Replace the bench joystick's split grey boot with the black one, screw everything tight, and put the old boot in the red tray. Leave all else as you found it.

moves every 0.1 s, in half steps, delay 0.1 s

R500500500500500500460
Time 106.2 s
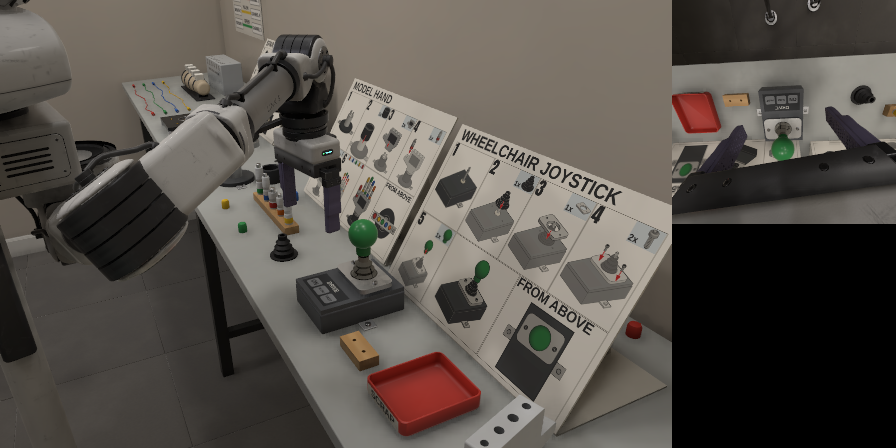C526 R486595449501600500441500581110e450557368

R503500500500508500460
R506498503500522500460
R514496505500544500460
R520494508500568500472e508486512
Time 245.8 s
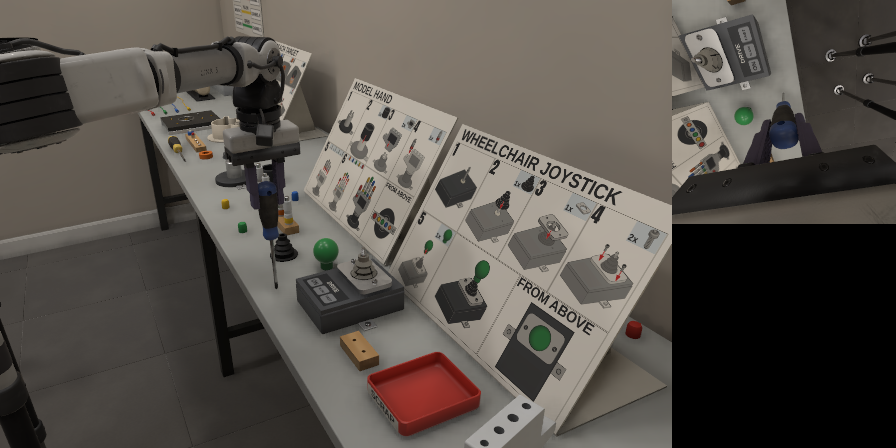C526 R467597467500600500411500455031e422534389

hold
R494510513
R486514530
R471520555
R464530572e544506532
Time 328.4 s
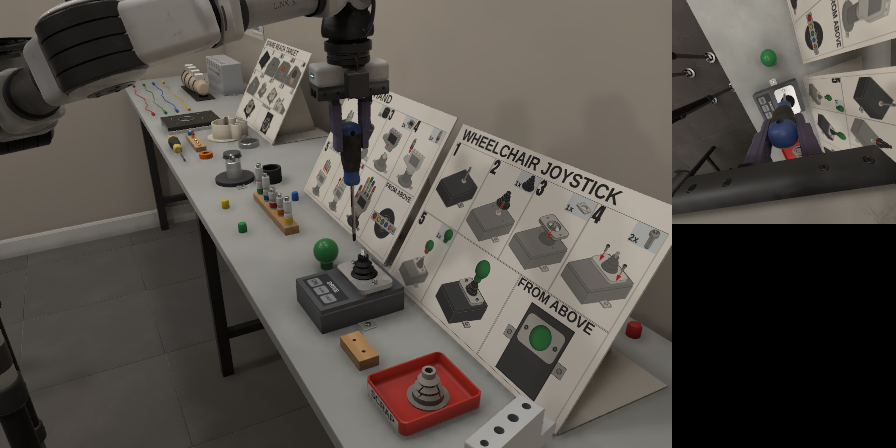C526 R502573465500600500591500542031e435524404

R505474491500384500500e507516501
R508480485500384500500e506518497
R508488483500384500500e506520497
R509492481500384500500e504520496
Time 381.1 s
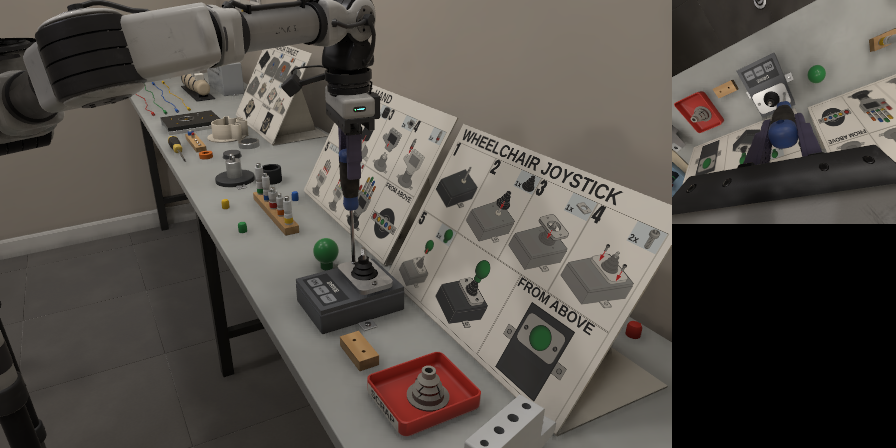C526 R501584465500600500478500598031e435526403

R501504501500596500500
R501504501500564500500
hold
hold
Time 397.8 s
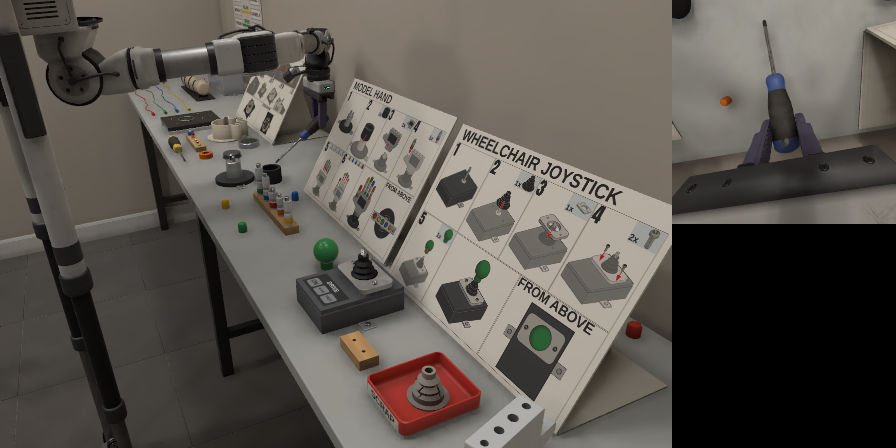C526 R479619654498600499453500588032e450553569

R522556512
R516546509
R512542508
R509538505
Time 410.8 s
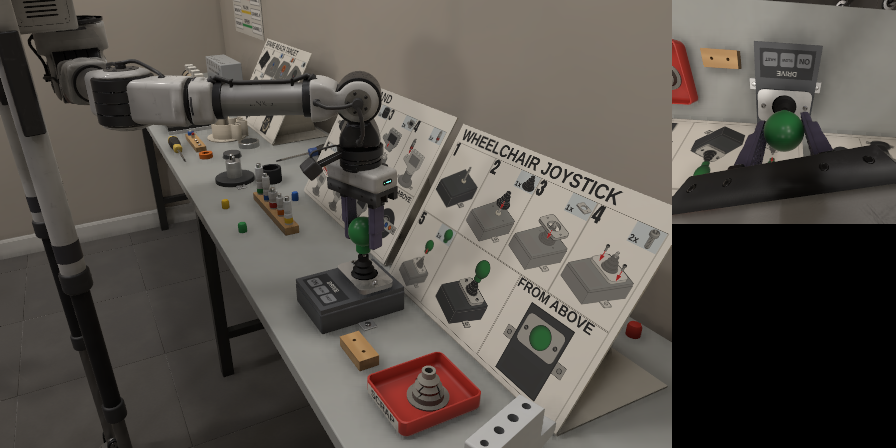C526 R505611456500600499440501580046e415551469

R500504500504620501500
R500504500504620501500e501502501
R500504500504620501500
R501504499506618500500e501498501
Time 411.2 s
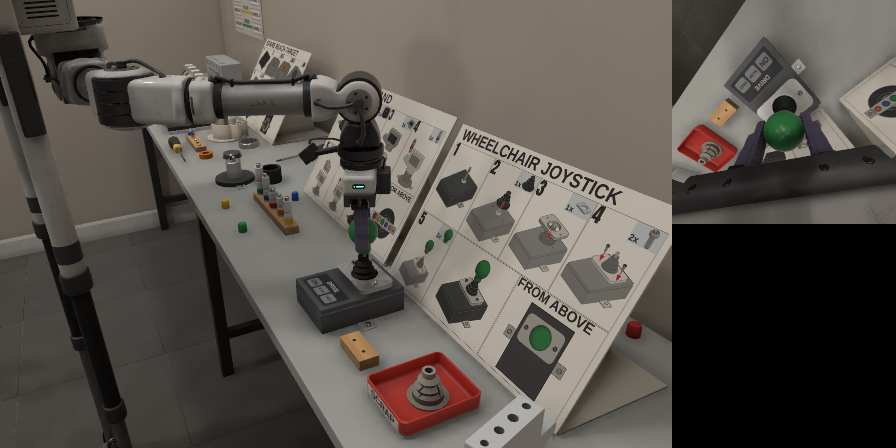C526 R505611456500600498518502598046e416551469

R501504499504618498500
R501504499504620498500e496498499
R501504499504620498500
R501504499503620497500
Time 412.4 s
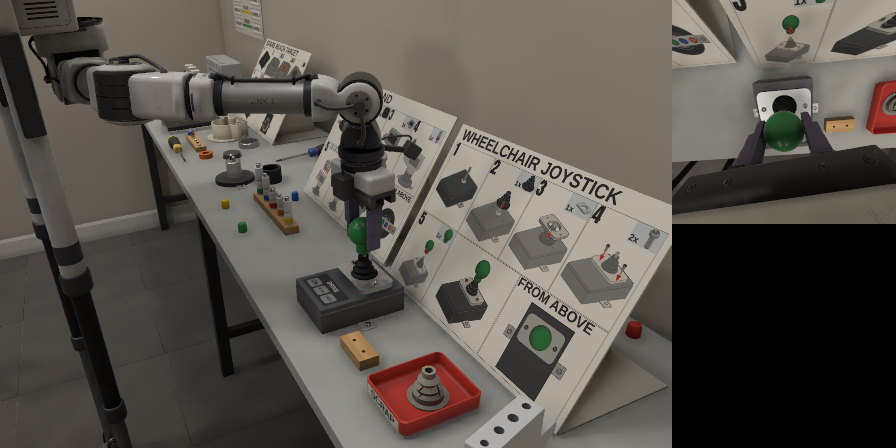C526 R505611457500600500547500412046e416550469

hold
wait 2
R500504500500500500510
R500504500500500500509
hold
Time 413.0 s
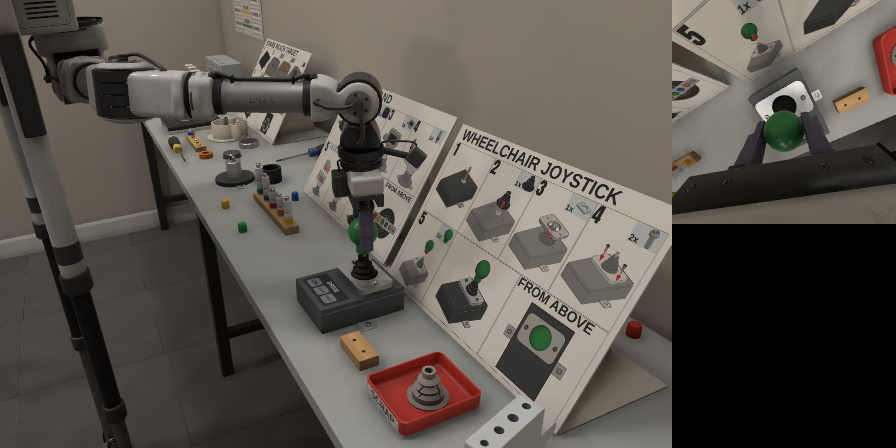C526 R505611457500600500516500401046e416549469

hold
hold
R500498500
R500498500500474500500
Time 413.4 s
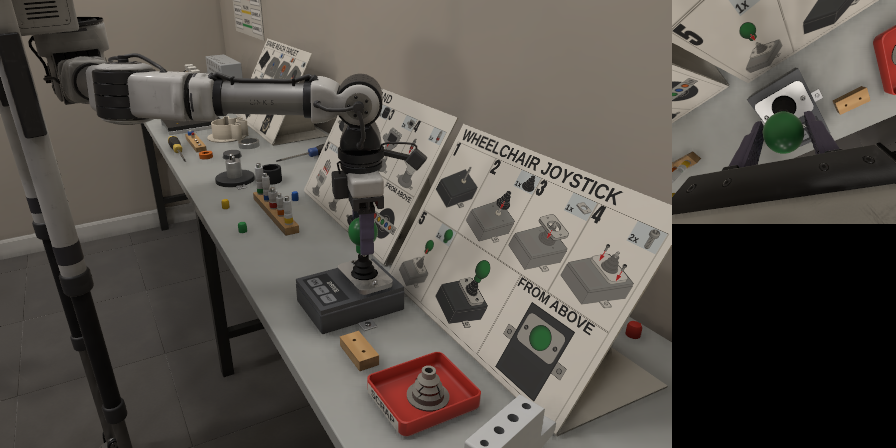C526 R505612456500600500516500401055e416549469

R500498500499430499500
R500500500499394499500e499502499
R500500500499382499500
R500500500500380500500e503498503
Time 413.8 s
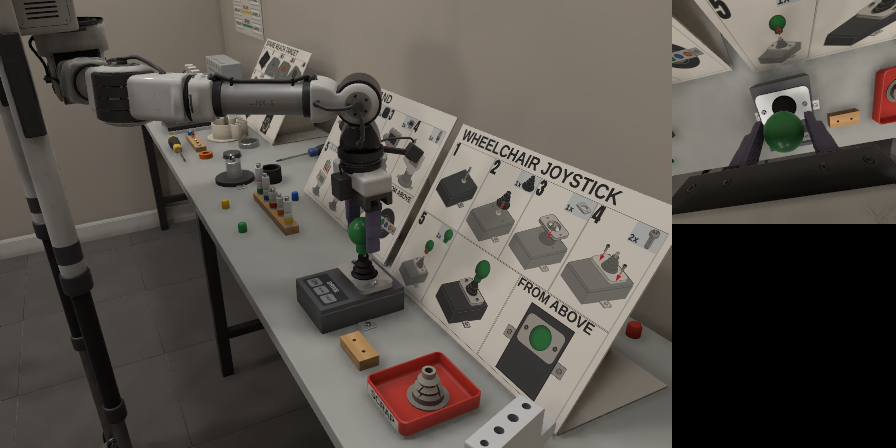C526 R505611457500600500554500416055e415550469

R500502500500380500500
R500500500500380500500
R500500500499380499500e499502499
R500500500499378499500
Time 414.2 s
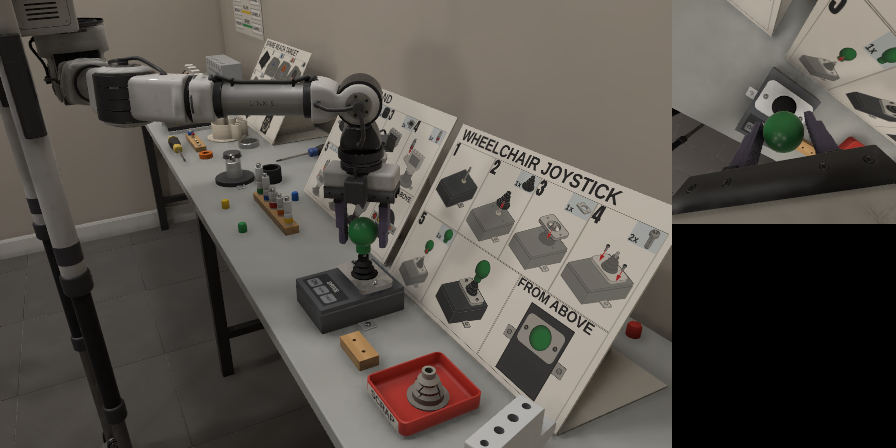C526 R505611456500600500599500483055e416550469

R500500500499378499500
R500502500500380500500e501504501
R501500499500380500500
R500498500500380500500e503496503
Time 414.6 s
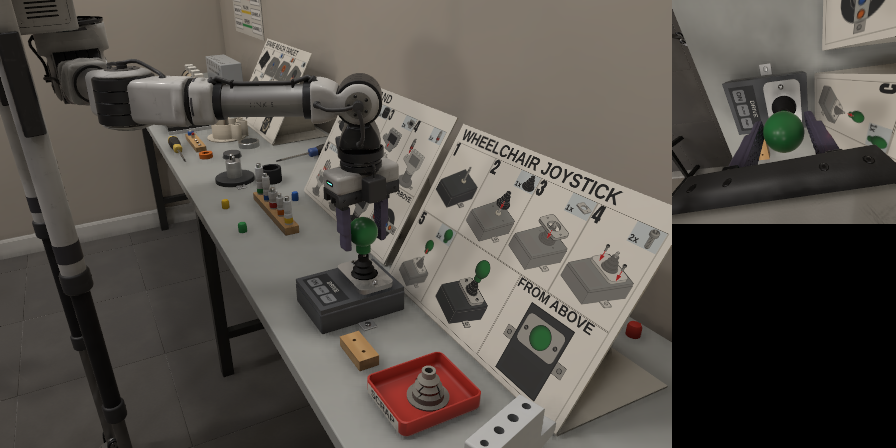C526 R505611457500600500578500562055e416551469

R500500500499380499500
R500500500499380499500
R500500500499380499500e499504499
R500500500500380500500
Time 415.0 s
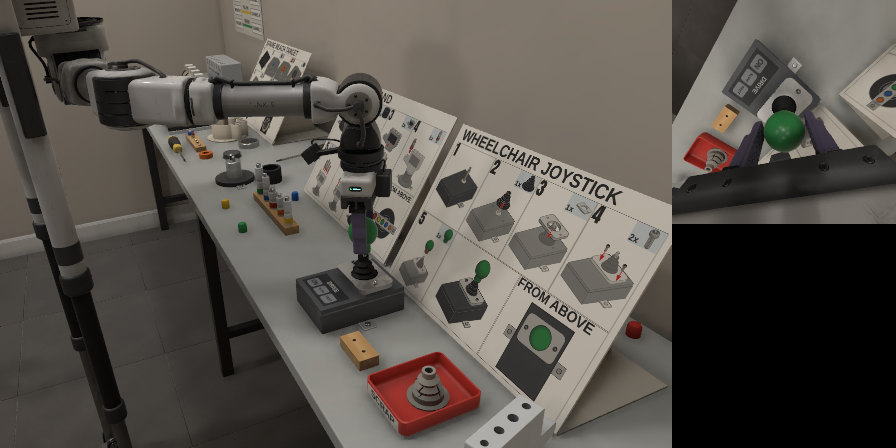C526 R506611456500600500507500600055e416552469

R500500500499380499500e499498499
R500502500499380499500
R500500500499378499500e503496500
R500502500500378500500
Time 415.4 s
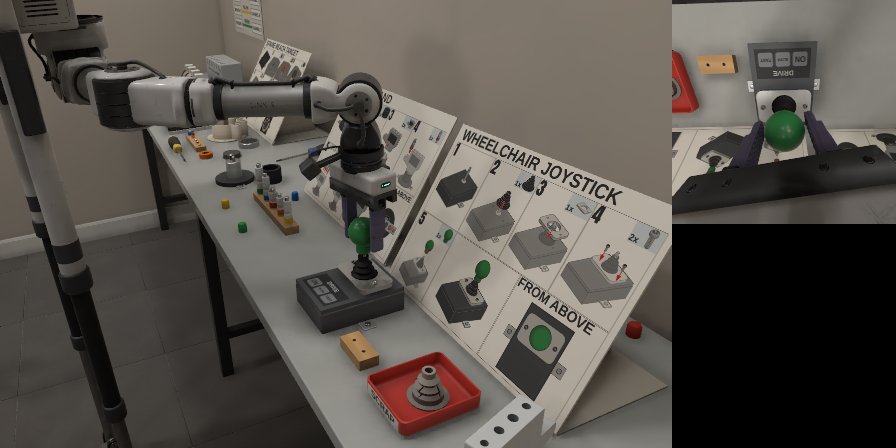C526 R506611456500600500431500572055e416552469

R500498500499380499500
R500498500499380499500e499498499
R499500499499380499500
R500500500499380499500
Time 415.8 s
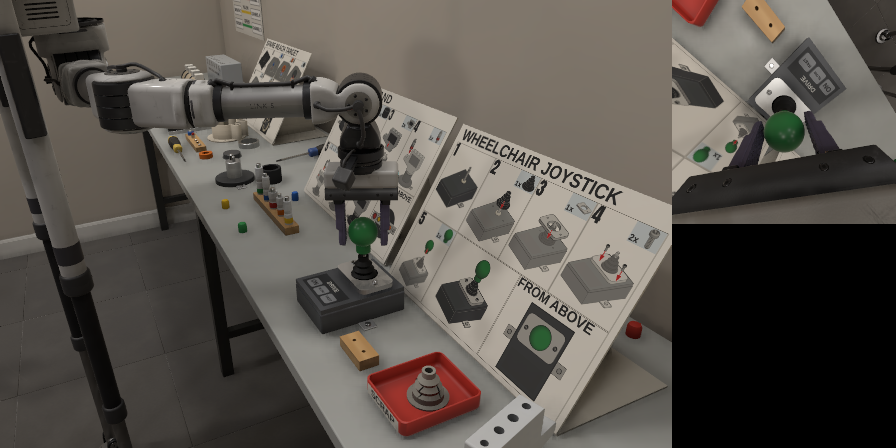C526 R505611456500600500400500497055e415552469

R500502500500380500500e501500501
R500500500500380500500
R500500500499380499500
R500500500499404499500e499498499
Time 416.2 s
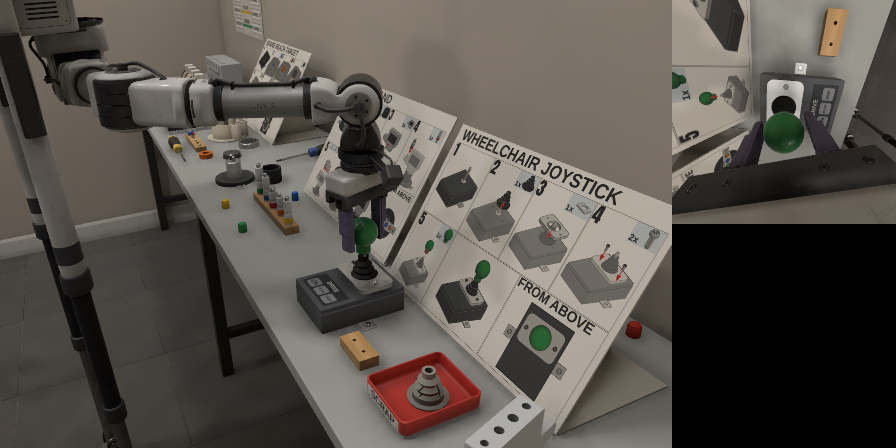C526 R505611456500600500435500424055e416552469

R500500500500448500500
hold
hold
R500500500500500500460
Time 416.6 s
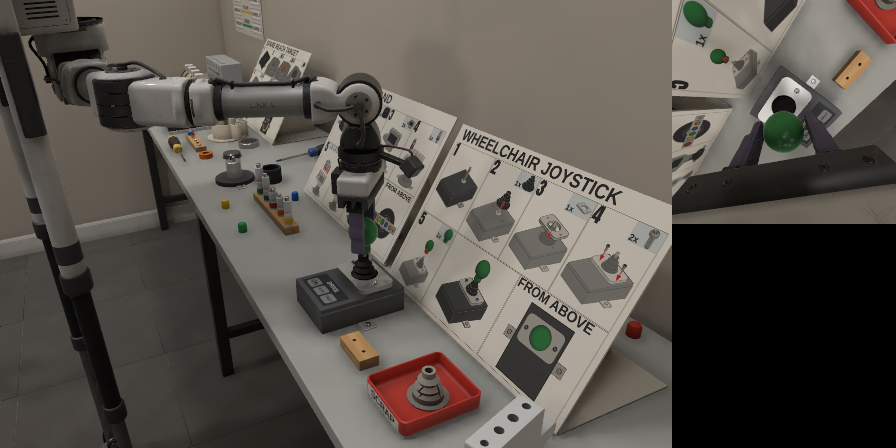C526 R505611456500600500474500403055e416552469

R500500500500500500460
R500500500500500500460
R500500500500502500460
R501500499500502500490
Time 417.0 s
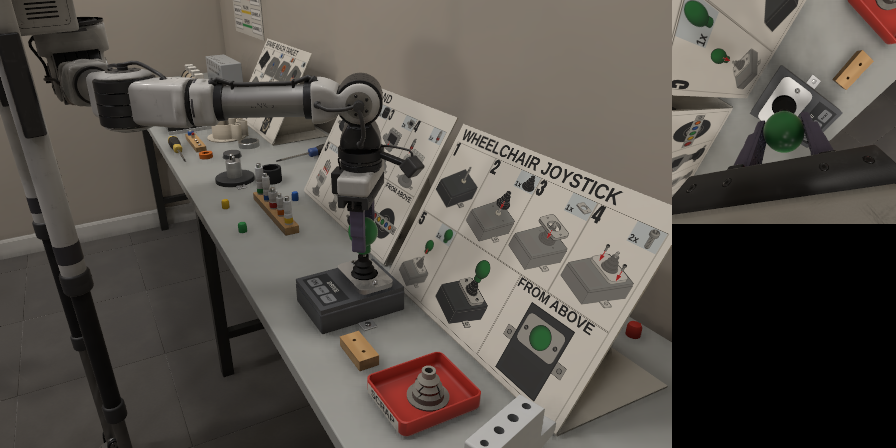C526 R505611457500600500474500403047e416552469

R501500499500500500490
R501500499500524500490
R501500499500570500500
R500500500500606500500
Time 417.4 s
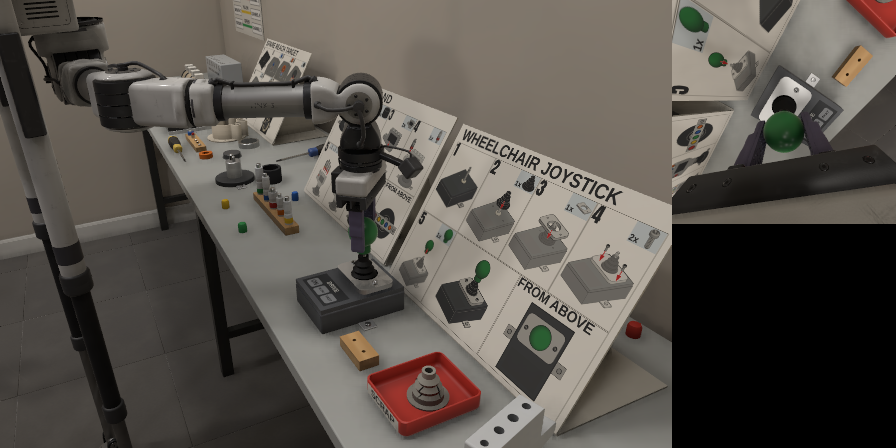C526 R505611457500600500463500407046e416552469

R500500500500620500500e499494499
R500500500500620500500
R501500499501620501500
R501500499501620501500e503498503
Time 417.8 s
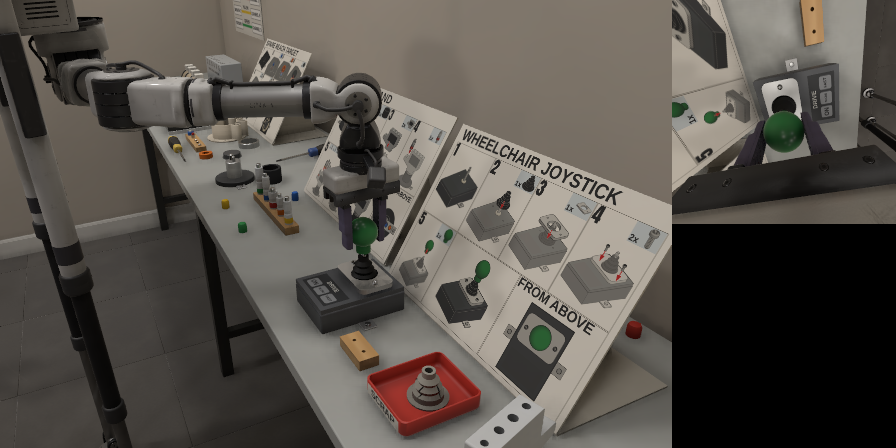C526 R505611456500600500407500463046e415552469

R500500500501622501500
R500500500501622501500
R500500500501620501500e504496501
R500500500501620501500
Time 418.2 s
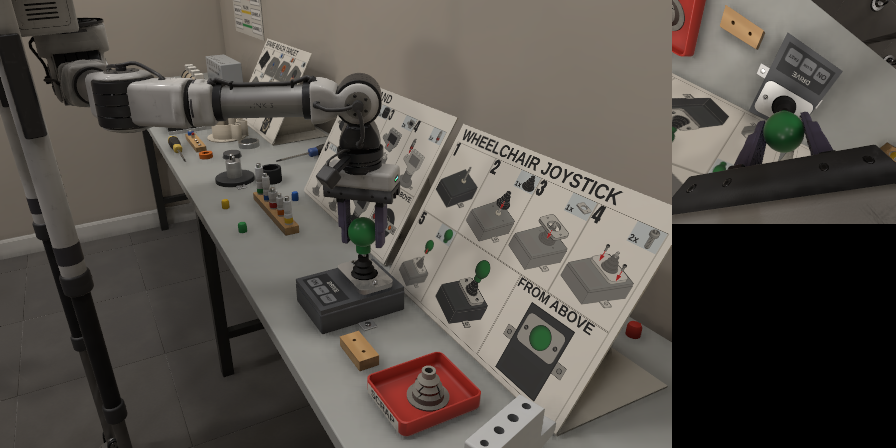C526 R505611456501600500410501544046e415552469

R500500500501620501500
R500500500503620503500e507500504
R500500500503620503500
R500500500504622501500e506494503
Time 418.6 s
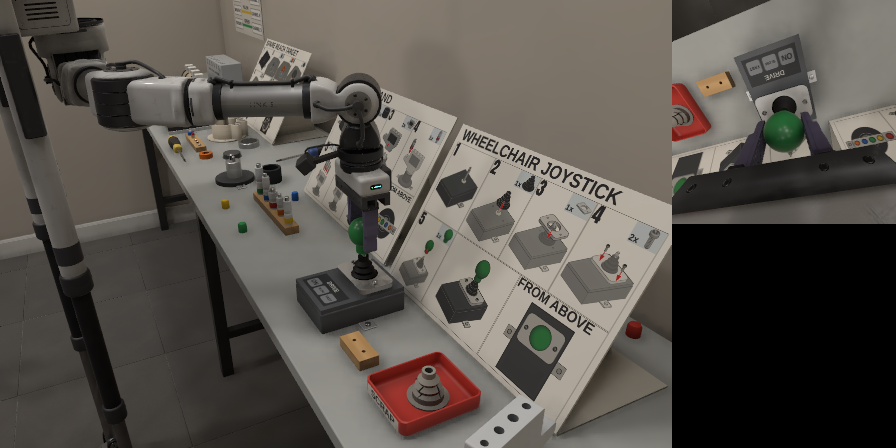C526 R505611456500600499472501596046e415552469

R500500500504622501500
R500500500504620501500
R500500500504620498500e501502499
R501500499504620498500
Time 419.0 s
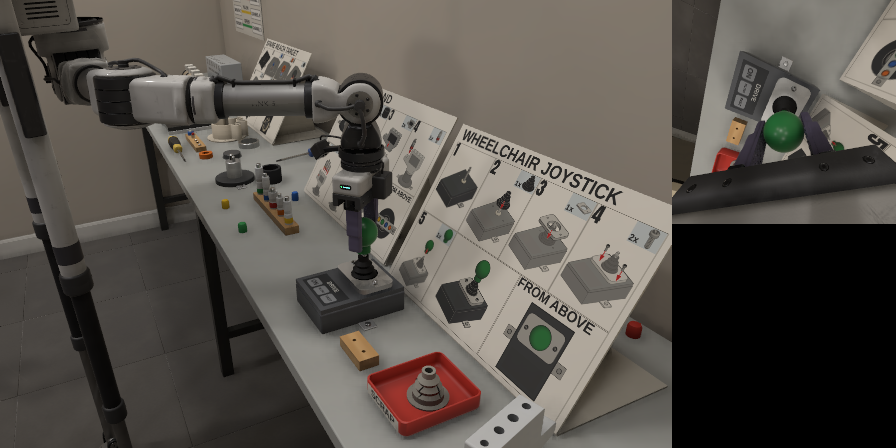C526 R505611456499600499552502585046e416551469

R501500499504622498500e496498499
R501500499503622497500
R501500499503620497500e496498496
R501500499501620499500
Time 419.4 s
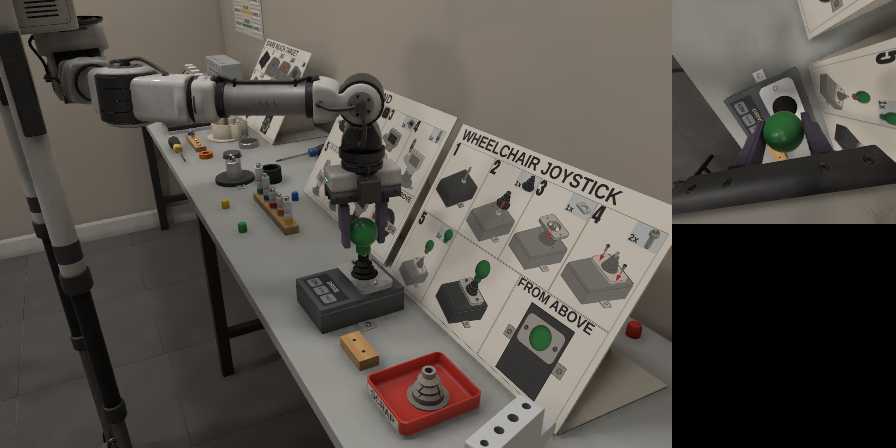C526 R505611457499600500598501518046e416550469

R501500499500620497500e496496496
R501500499500622497500
R501500499500620500500e497492500
R501500499500620500500
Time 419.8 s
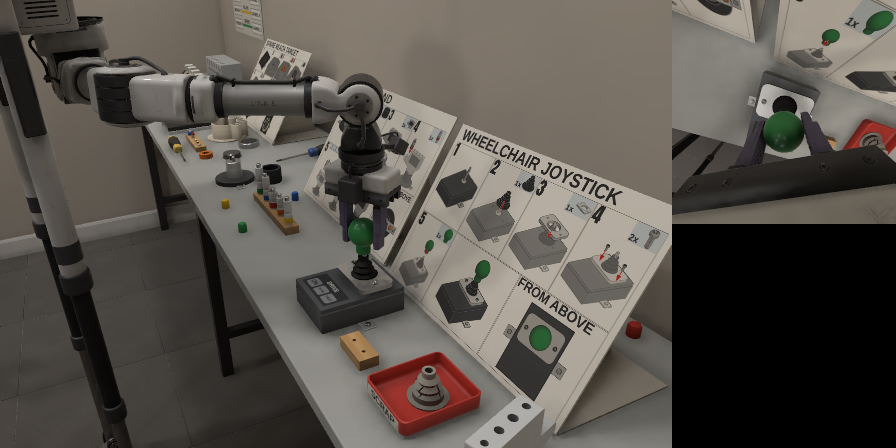C526 R505611457499600500579501439046e416550469

R501500499500620500500
R501500499500596500500
R501500499500552500500e497494500
hold
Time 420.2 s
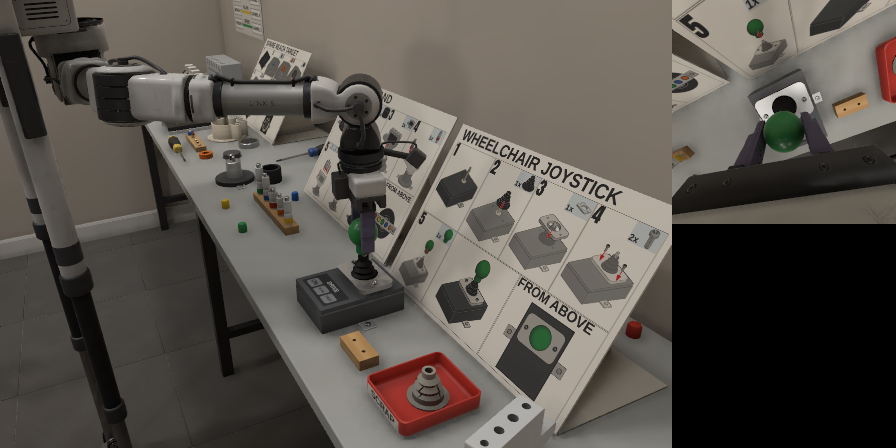C526 R505612457500600500519500402046e416550469

hold
hold
R501500499500500500510
R501500499500500500509
hold
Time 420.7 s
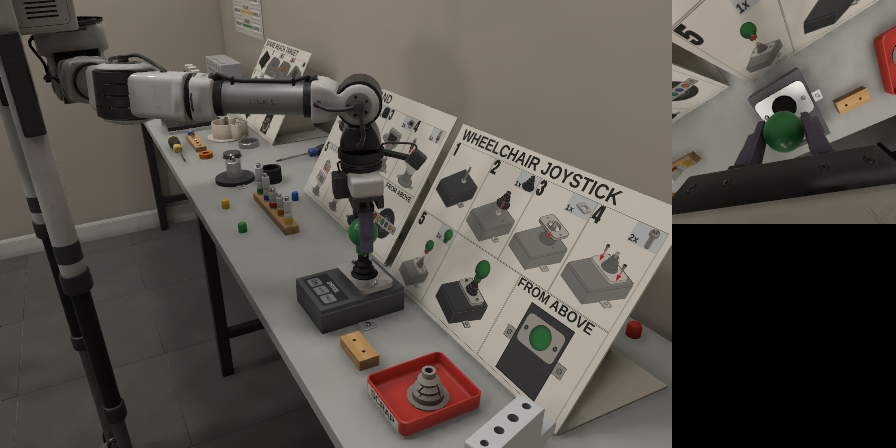C526 R505612457500600500516500401047e416549469

R500500500500498500500
R499500501500490500500
R499500501500452500500
R500500500500410500500
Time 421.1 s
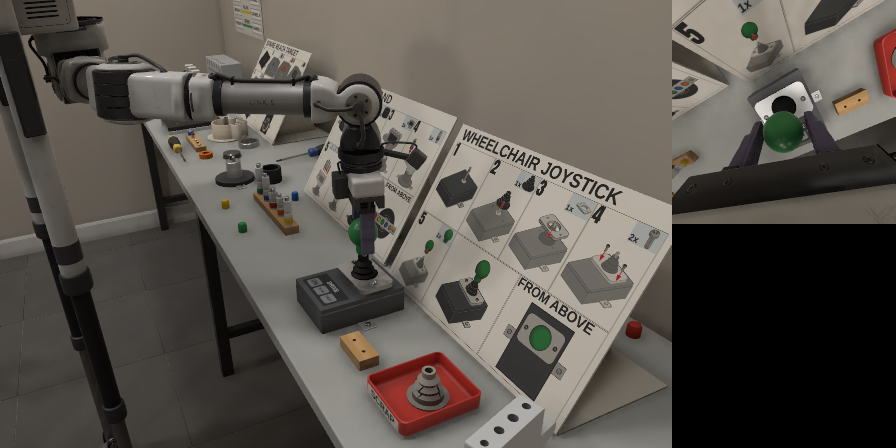C526 R506611456500600500521500402055e416549469

R500502500499386499500e499504499
R500502500499380499500
R500500500499380499500e500496500
R500500500500380500500
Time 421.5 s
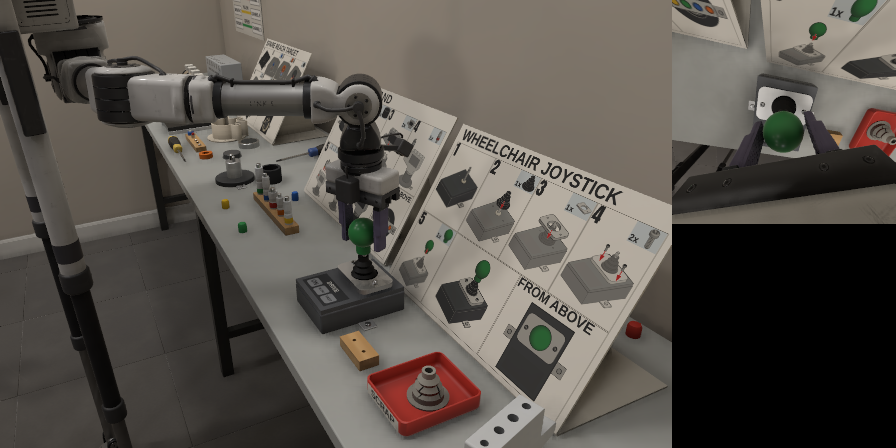C526 R505612456500600500583500445055e416550469

R500498500500380500500
R500500500500380500500e501504501
R500500500499380499500
R500500500499380499500e503498500
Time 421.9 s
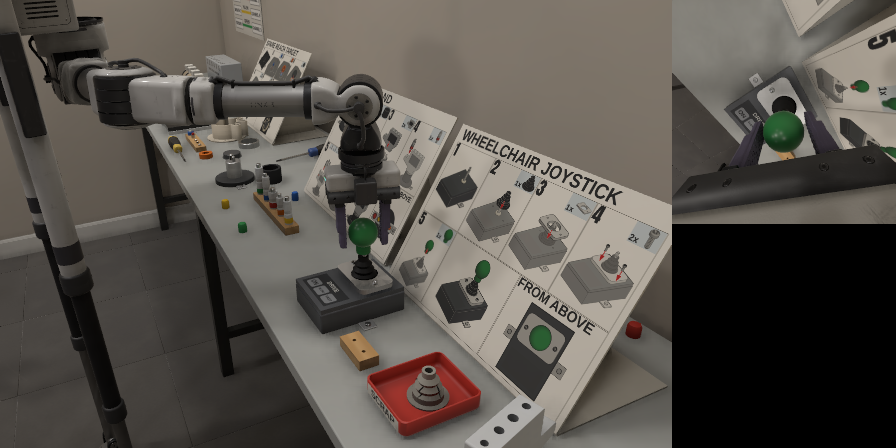C526 R506612456500600500597500524055e416551469

R500500500500380500500
R500500500500380500500
R500500500500378500500e497504500
R499500499499378499500
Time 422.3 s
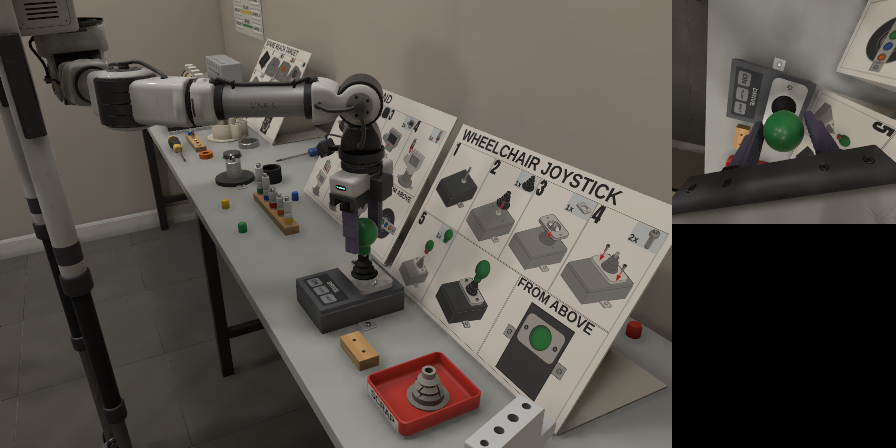C526 R506612457500600500547500588055e416552469

R500500500499380499500e496496499
R500504500500380500500
R500498500500380500500e501500501
R500500500500380500500
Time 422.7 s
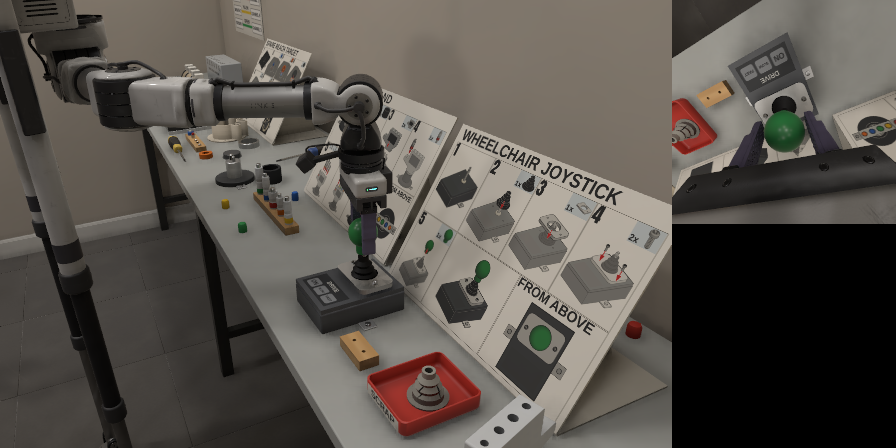C526 R506612456500600500466500594055e416552469

R500500500499380499500e500496500
R500500500499380499500
R500500500499380499500
R500498500500380500500e497498500
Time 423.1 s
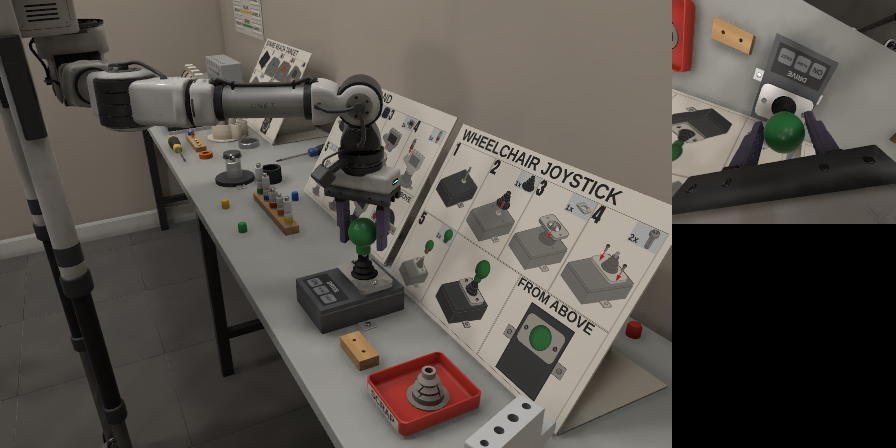C526 R505612456500600500407500538055e416552469

R500500500500380500500
R501500499499380499500
R500502500499378499500e501504499
R500500500499378499500
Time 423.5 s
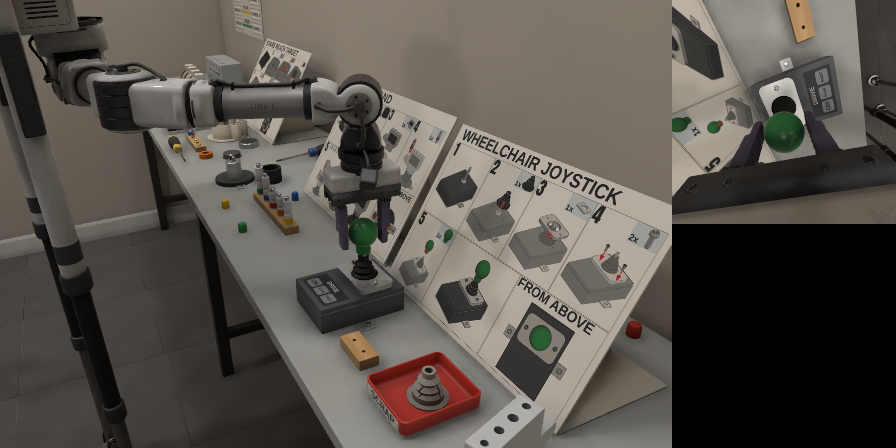C526 R506612456500600500410500457055e416552469

R500498500500380500500e497500500
R500500500500388500500
R500500500500426500500
R500504500500468500500
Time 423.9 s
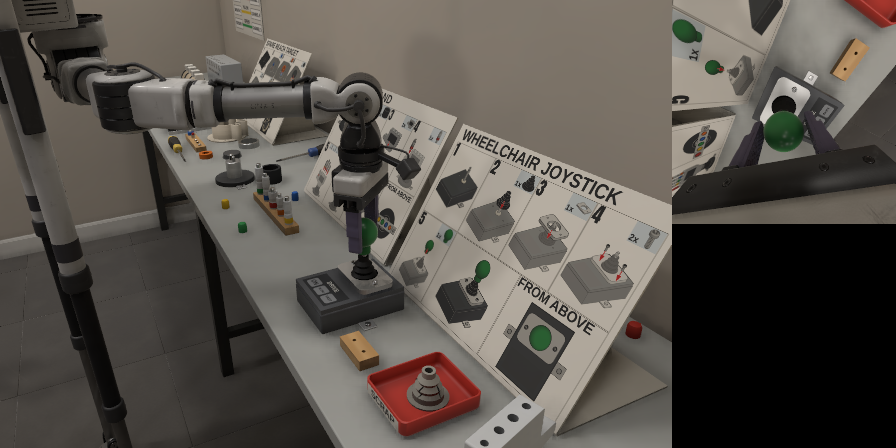C526 R505612456500600500468500405055e416552469

hold
R500500500501500499460
R500500500500502500460
R500500500500502500460
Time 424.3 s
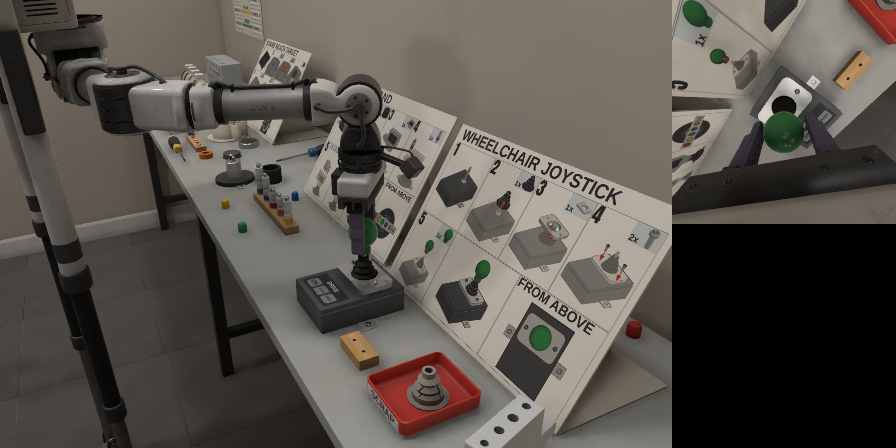C526 R505612456500600500474500403055e416553469

hold
hold
R500500500500500500490
R500500500500508500490
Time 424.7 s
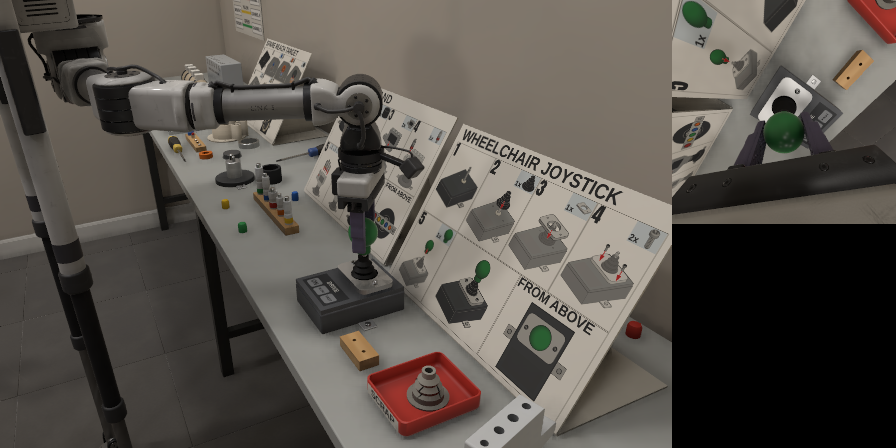C526 R506612457500600500473500404047e416553469

R500500500500546500490e497494500
R499500499500588500500
R499500499501614501500e497494500
R500500500501620501500
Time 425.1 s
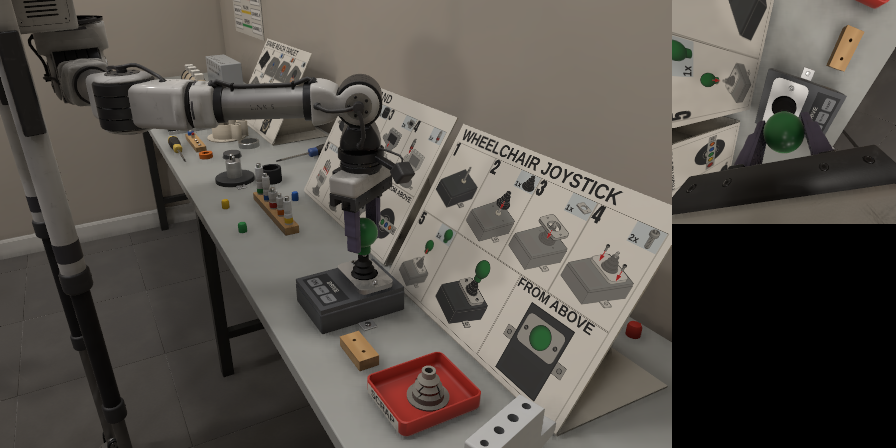C526 R506612456500600500438500421047e415553469

R500500500501620501500
R500500500501620501500e499498501
R500500500501620501500
R500500500501622501500e501496501
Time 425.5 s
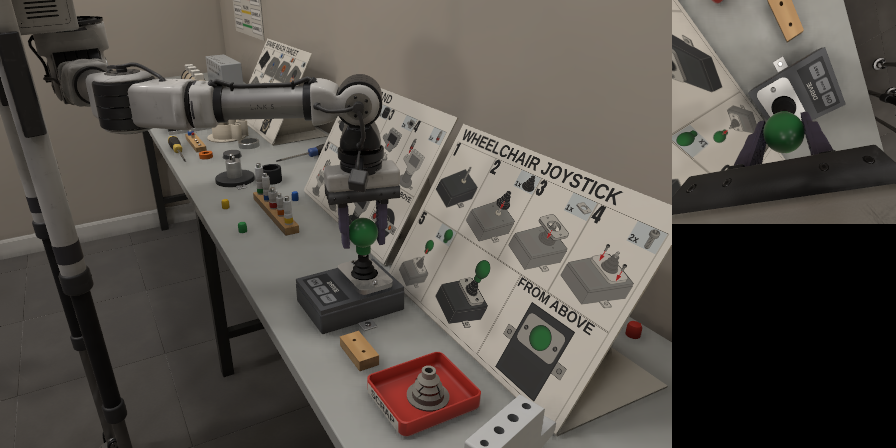C526 R505612456500600500400500493047e415553469

R500500500501622501500
R500500500501620501500e501498501
R500500500501620501500
R500500500501620501500e506494503
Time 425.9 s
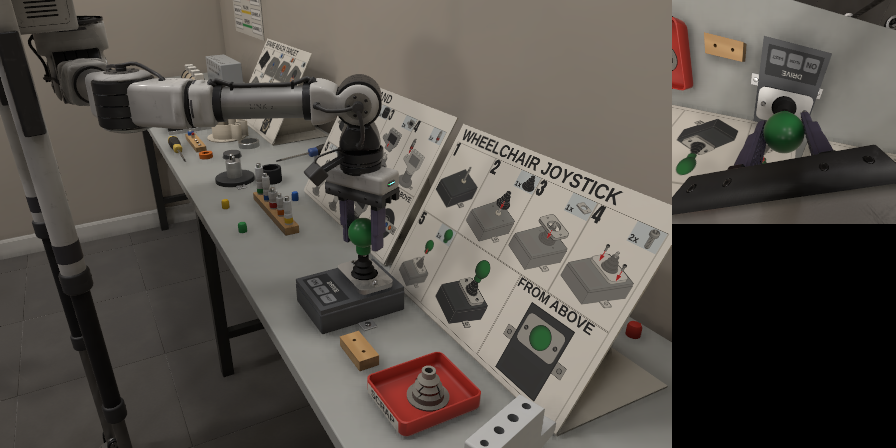C526 R505612456500600499428501569047e415552469

R500500500501622501500
R500500500504622501500
R501500499504620501500e500498503
R501500499504620501500
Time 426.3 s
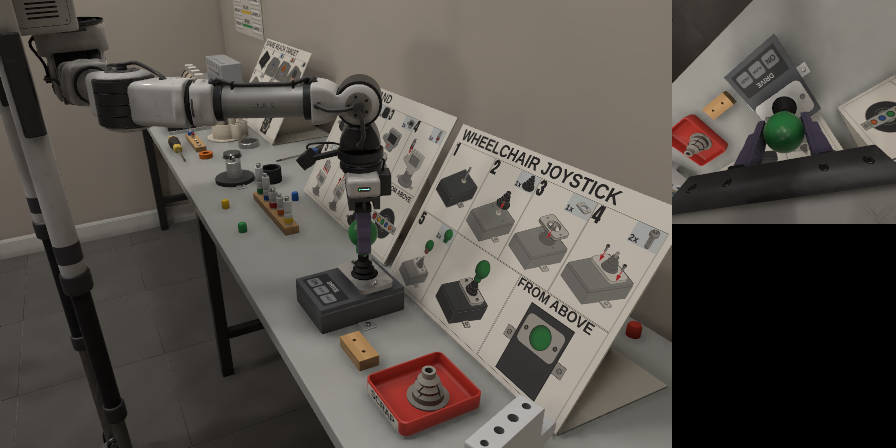C526 R505612456500600499504501600047e415552469

R503500500503620500500
R503500500504622498500e500496500
R501500499504622498500
R501500499503620497500
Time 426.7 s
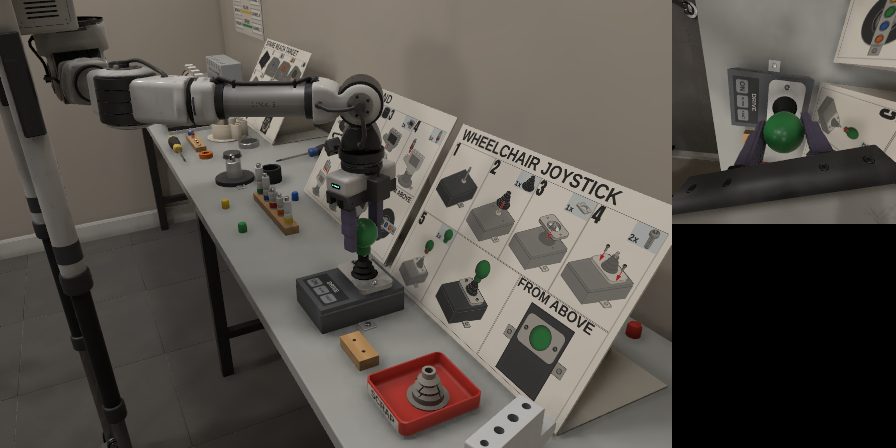C526 R505612457499600499576501565047e416551469

R501500499501620499500e499498499
R501500499501620499500
R501500499501622499500
R501500499501622499500e497496497
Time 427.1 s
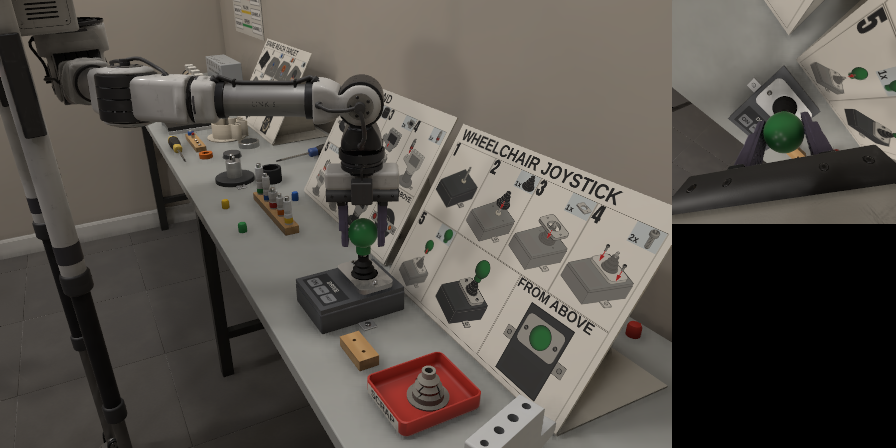C526 R505612457499600500599501487047e416550469

R500500497501620499500
R500500497500620500500
R500500497500620500500e501496499
R500500497500614500500
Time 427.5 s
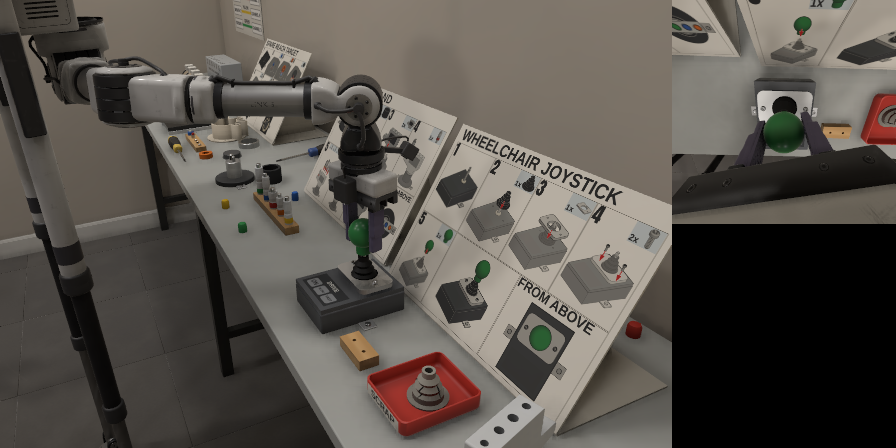C526 R506612457500600501557500418047e416550469

R500500497500574500500
R499500499500532500500
hold
hold
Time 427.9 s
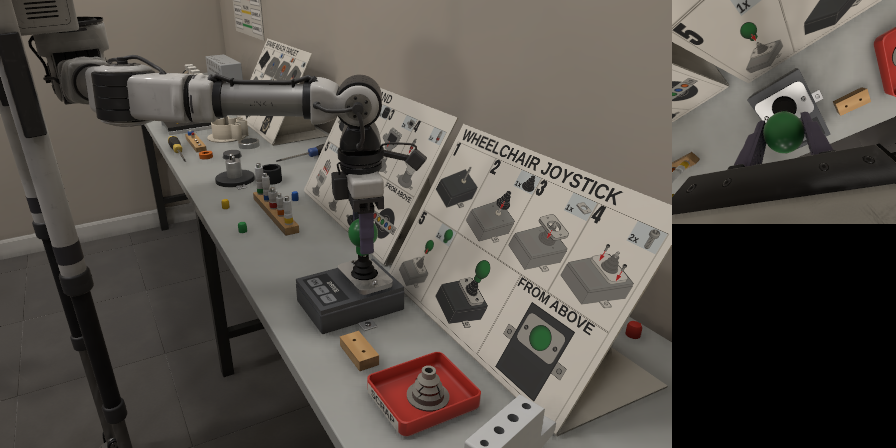C526 R506612457501600500516500401047e415550469

R499500499500500500510
R499500499500500500509
hold
hold
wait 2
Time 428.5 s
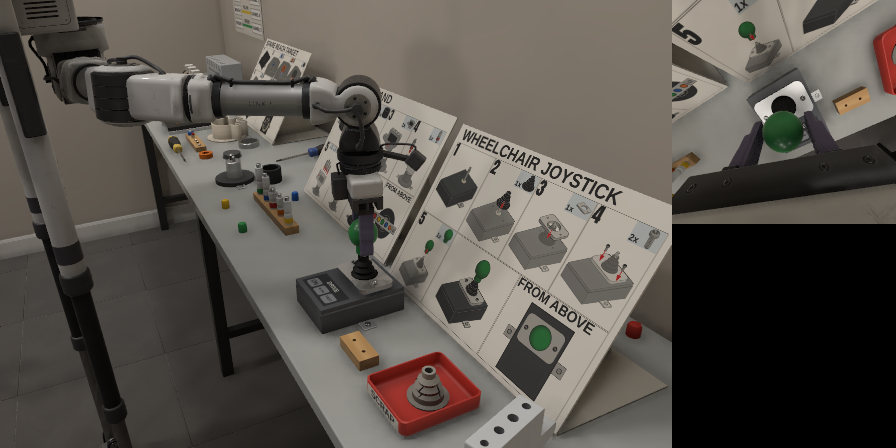C526 R505612456501600500516500401056e415550469

R501500501500492500500
R501500501500452500500
R500500500500410500500e501502501
R500500500500386500500
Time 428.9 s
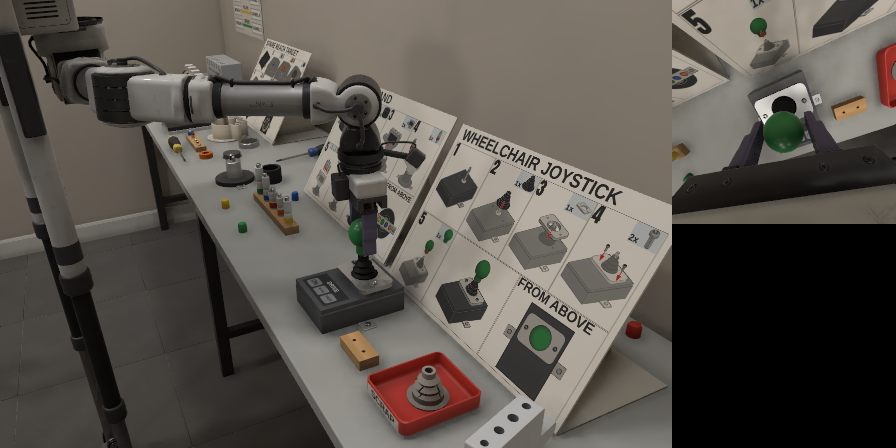C526 R506612456501600500536500407056e415550469

R500500500499380499500e500498500
R500500500499378499500
R500500500499380499500
R500500500500380500500e503500503
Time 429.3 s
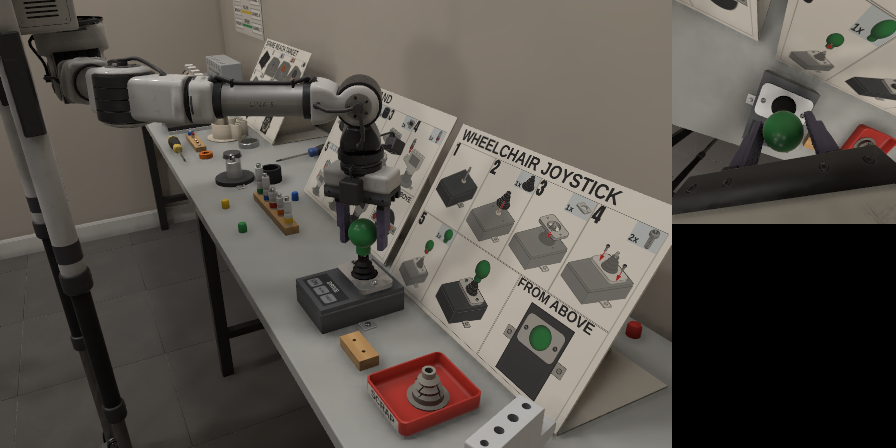C526 R505612456500600500593500463056e415550469

R500500500500380500500
R500498500499380499500
R500500500499380499500e499504499
R500500500499380499500
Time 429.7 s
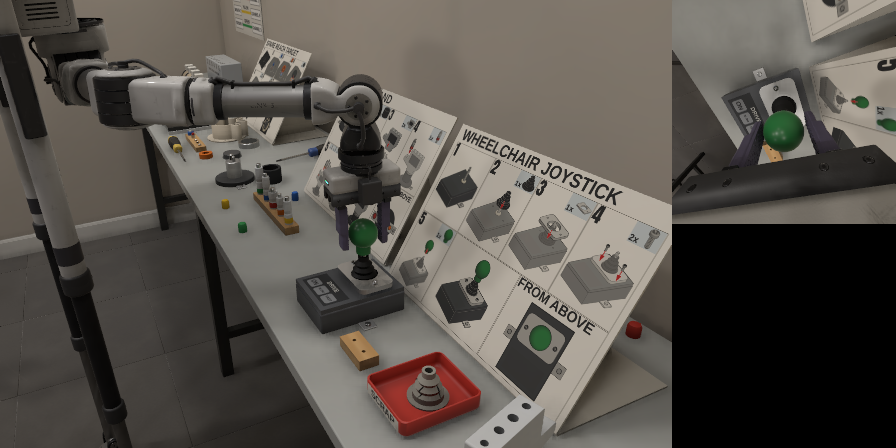C526 R505612457500600500590500544056e416551469

R500500500500380500500e503496503
R500502500500378500500
R501500499499378499500
R500498500499380499500e499502499
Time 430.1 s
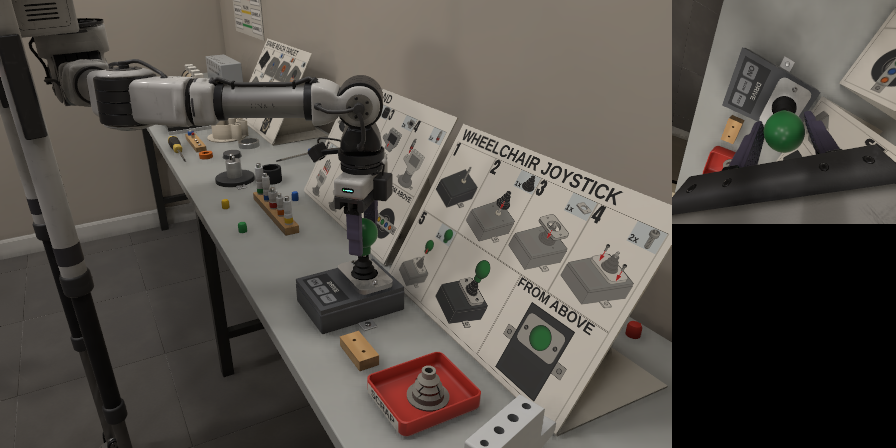C526 R506612456500600500527500596056e416551469

R499500499499380499500
R500500500500380500500e499498501
R500502500500380500500
R501500501499380499500e500500500
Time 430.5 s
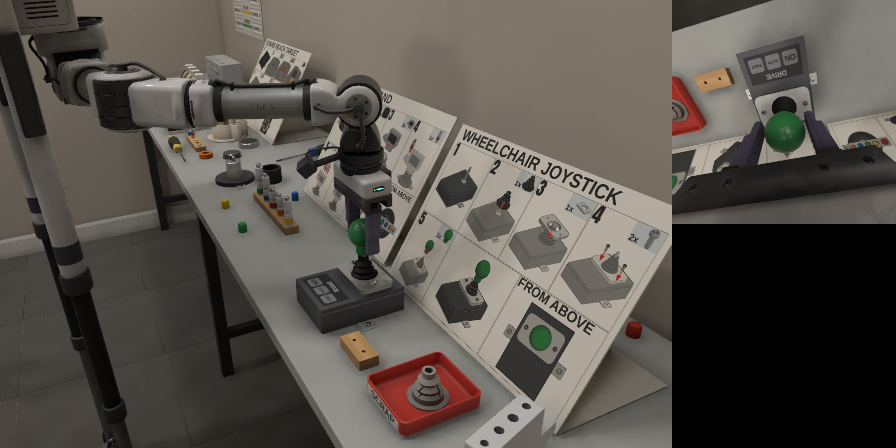C526 R505612456500600500447500585056e416552469

R500500500499380499500
R500500500499380499500e496498499
R500500500499380499500
R500500500499378499500
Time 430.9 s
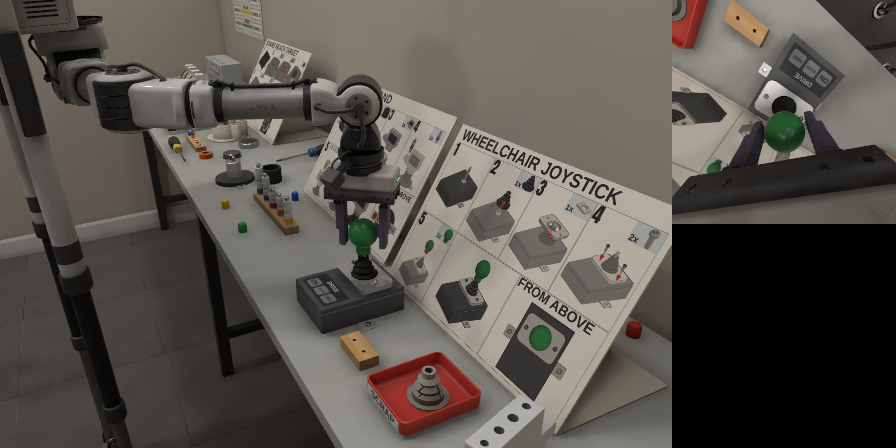C526 R506612456500600500402500518056e416552469

R500502500500380500500
R500500500500380500500
R500500500499380499500
R500500500499380499500
